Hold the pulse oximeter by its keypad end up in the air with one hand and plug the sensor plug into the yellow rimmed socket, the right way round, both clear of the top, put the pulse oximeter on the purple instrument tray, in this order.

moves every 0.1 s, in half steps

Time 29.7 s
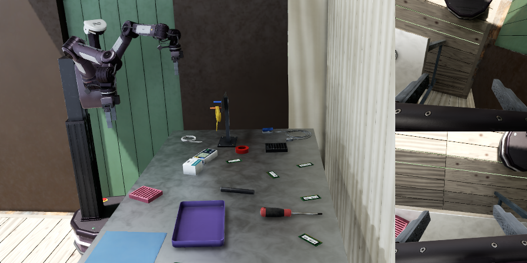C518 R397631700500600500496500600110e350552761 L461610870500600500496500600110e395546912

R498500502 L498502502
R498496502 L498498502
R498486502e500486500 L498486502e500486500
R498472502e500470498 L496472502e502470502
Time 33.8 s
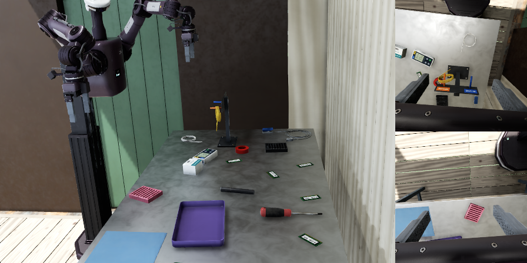C518 R388599614500600500517500599110e355520686 L486577766500600500517500599110e428514825

B520451481
B520454482
B518457483
B517460484
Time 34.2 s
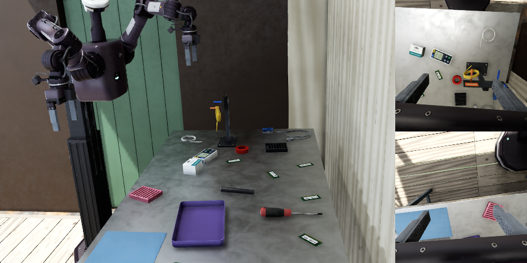C518 R382599591500600500522500598110e353520664 L488577738500600500522500597110e435514799

B516464487
B514469489
B511474490
B508479491
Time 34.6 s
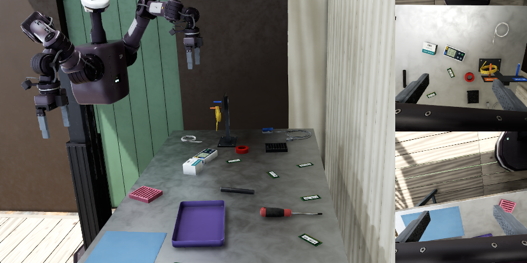C518 R380599576500600501525499597110e352520649 L491578719500600501526500597110e439514781

B506484493
B504489496
hold
B503499498
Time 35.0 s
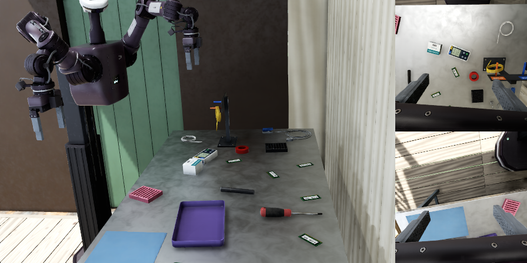C518 R378599572500600501526500596110e351520645 L490577714500600500527500596110e439514775

B510499493
B518498486
B526497480
B533496475
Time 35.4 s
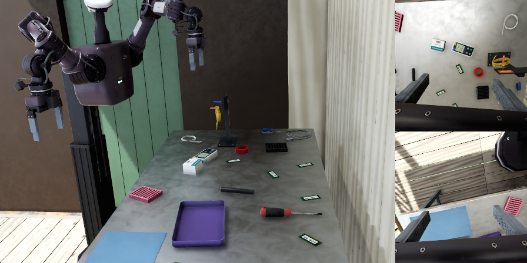C518 R377599569500600500531500595110e354520642 L496577706500600500531500595110e447514769

B540496471
B544495468
B546495465
B548494464
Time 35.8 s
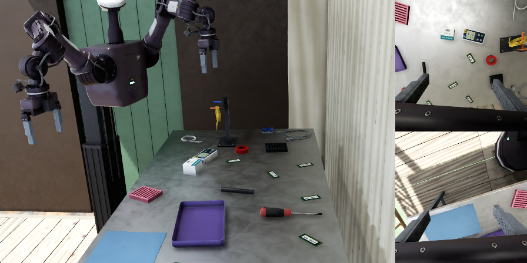C518 R376599561500600500541500591110e360520637 L509577685500600500541500591110e465514755

B549494463
B548494464
B545495466
B541495469
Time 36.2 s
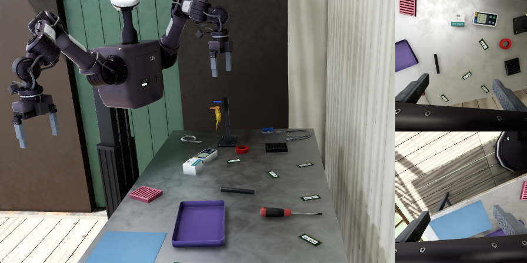C518 R375599553500600500550500586110e367520630 L520577662500600500550500586110e484514735

B535496474
B529497478
B522498484
B514499490
